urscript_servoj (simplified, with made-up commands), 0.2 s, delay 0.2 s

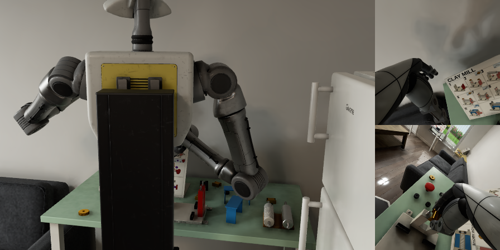R joints 5 22 -43 133 36 -84 -21, 367 -37 143, 0 -1 -100, 17 98 -1, 22, tips 15 31 134, 24 69 135, 7 70 135, -11 69 131. L joints 40 45 -27 124 38 -102 53, 630 243 400, 0 0 -100, -100 0 0, 104, tips 9 10 133, 25 -112 135, 7 -113 135, -11 -113 131. Torso joints 924. Base. Camera -1118 -121 707, 98 -2 -21, -1 -100 1
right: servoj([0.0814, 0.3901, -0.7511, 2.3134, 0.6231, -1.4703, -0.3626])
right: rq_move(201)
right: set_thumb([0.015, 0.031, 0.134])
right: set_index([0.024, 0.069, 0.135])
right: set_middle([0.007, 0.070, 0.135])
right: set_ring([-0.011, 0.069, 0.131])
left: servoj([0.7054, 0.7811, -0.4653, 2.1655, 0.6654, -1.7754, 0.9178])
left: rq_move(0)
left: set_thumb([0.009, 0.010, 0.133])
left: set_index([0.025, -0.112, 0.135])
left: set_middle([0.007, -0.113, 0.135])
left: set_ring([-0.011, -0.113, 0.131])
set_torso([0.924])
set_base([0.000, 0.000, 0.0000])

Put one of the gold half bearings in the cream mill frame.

right: servoj([0.0739, 0.3919, -0.7555, 2.2973, 0.6180, -1.4508, -0.3751])
right: rq_move(238)
right: set_thumb([0.016, 0.050, 0.128])
right: set_index([0.024, 0.058, 0.132])
right: set_middle([0.006, 0.066, 0.133])
right: set_ring([-0.011, 0.065, 0.130])
set_base([0.000, 0.000, -0.0002])
